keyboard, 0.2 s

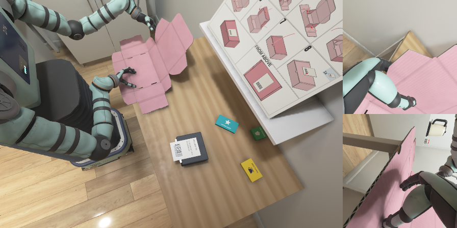R -198 753 518, 76 63 12, -11 -6 99, 71, tips 9 -3 104, 14 80 105, 3 81 105. L -76 633 735, 55 18 -82, -50 -72 -49, 56, tips 13 -7 104, 18 -75 105, 4 -76 105. Base. Camera 1506, 1 92 39, 100 -1 0

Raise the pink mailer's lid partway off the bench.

R> x3 thumb 1 1 0 index 2 0 0 L> a34 r22 s11 e5 l2 z8 thumb 0 3 0 index 0 -4 0 middle 0 -4 0
